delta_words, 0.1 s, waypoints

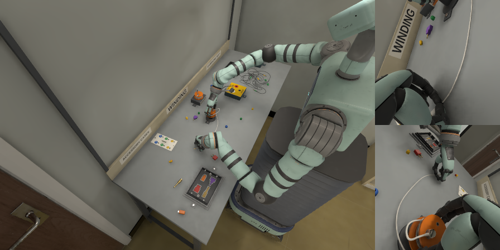R 112 848 799, 0 100 1, -59 1 -80, 47, tips 13 9 105, 18 68 106, 4 68 106. L 28 908 586, -23 97 -12, 46 0 -89, 0, tips 15 -32 89, 16 -45 90, 6 -37 54. Base. Camera 906, -3 77 64, 100 3 0

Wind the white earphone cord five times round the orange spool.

R up 1 near 1 cw 1 close 14t500504500i500498500m500500500 L up 4 tipaway 0t500498499i500503499m500500499 B500500500
